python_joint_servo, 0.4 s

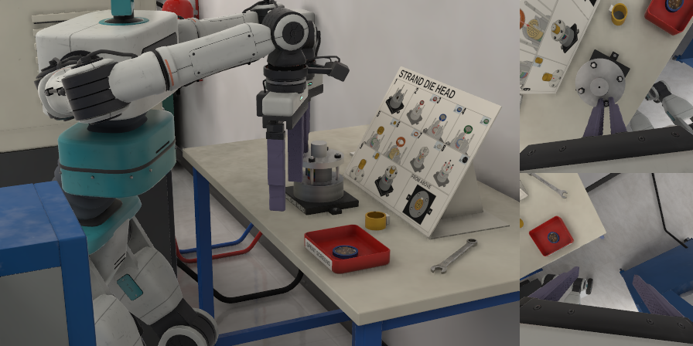R joints 111 57 -94 89 -79 103 -147, 480 -345 225, 0 0 -100, 0 -100 0, 128. L joints 95 51 -90 118 95 -92 49, 392 201 121, -1 0 -100, -32 -95 0, 12. Torso joints 283. Base. Camera 762 -1642 706, -23 92 -32, 97 24 -2
right.servo_j([1.933, 0.989, -1.647, 1.557, -1.372, 1.799, -2.557])
right.gripper.move(0.128)
left.servo_j([1.663, 0.894, -1.570, 2.064, 1.662, -1.608, 0.847])
left.gripper.move(0.012)
torso.move(0.283)
base.move(0.000, 0.000, 0.000)

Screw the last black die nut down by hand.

right.servo_j([1.934, 0.989, -1.647, 1.557, -1.372, 1.800, -2.557])
left.servo_j([1.645, 0.896, -1.546, 2.066, 1.653, -1.622, -0.086])
left.gripper.move(0.000)
